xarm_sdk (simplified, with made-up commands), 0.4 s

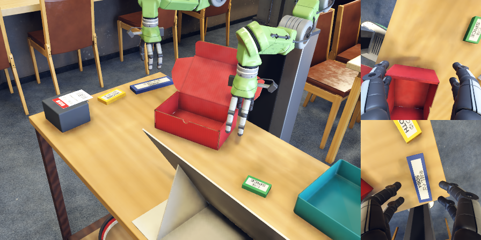R 449 -223 114, 0 0 -100, -32 -95 0, 78, tips 19 -48 147, 18 46 147, -18 46 147, -18 -46 147. L 470 264 108, 0 0 -100, 88 47 0, 126, tips 19 74 146, 18 -74 147, -18 -74 147, -18 74 147. Base. Camera 1193 782 672, -56 -61 -56, -75 66 4
right.set_servo_cartesian([448.9, -222.5, 113.6, -179.9, -0.1, -18.8])
right.set_gripper_position(525)
right.move_thumb(18.6, -48.2, 146.9)
right.move_index(18.4, 45.7, 146.9)
right.move_middle(-18.4, 45.6, 146.7)
right.move_ring(-18.4, -45.9, 146.7)
left.set_servo_cartesian([470.4, 264.1, 107.6, -179.9, -0.2, 118.1])
left.set_gripper_position(850)
left.move_thumb(18.6, 73.9, 146.4)
left.move_index(18.4, -74.3, 146.8)
left.move_middle(-18.4, -74.1, 146.8)
left.move_ring(-18.4, 73.8, 146.7)
base.move(0.0, 0.0, 0.0)

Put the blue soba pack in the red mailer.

right.set_servo_cartesian([442.6, -218.6, 76.1, -180.0, 0.0, -7.6])
right.set_gripper_position(527)
right.move_thumb(18.6, -47.8, 146.9)
right.move_index(18.4, 47.1, 146.7)
right.move_middle(-18.4, 47.2, 146.7)
right.move_ring(-18.4, -47.3, 146.7)
left.set_servo_cartesian([470.6, 263.8, 107.4, -179.9, -0.2, 118.1])
left.move_thumb(18.3, 73.9, 146.6)
left.move_index(18.4, -73.6, 146.7)
left.move_middle(-18.4, -73.9, 146.5)
left.move_ring(-18.4, 73.9, 146.4)
base.move(0.1, 0.0, 0.0)
